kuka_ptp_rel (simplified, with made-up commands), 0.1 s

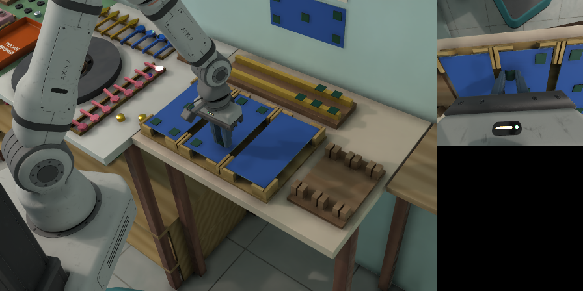R joints 45 27 129 -1 24 -18, 345 -286 58, 0 -1 -100, 45 89 -1, 22. Torso joints 523. Base. Camera -527 -578 962, 67 23 -71, 22 -97 -11

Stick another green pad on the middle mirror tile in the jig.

PTP_REL {A1 0.22, A2 0.15, A3 1.24, A4 -0.05, A5 -1.41, A6 -0.17}
